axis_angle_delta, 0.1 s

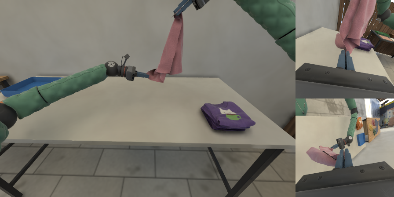R 772 -155 486, -7 75 -66, 7 67 74, 3. L 831 -26 177, 2 -97 -22, -100 -2 0, 2. Base. Camera 153 -4 442, 85 -3 -53, -4 -100 0

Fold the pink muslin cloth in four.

right position: 0.1 -2.4 -1.6; rotation: 0.14 0.85 -0.52 8.7; gripper: 0.6
left position: -0.4 2.8 2.1; rotation: 1.00 -0.02 0.00 3.1; gripper: 0.0
base: 0.0 0.0 0.0
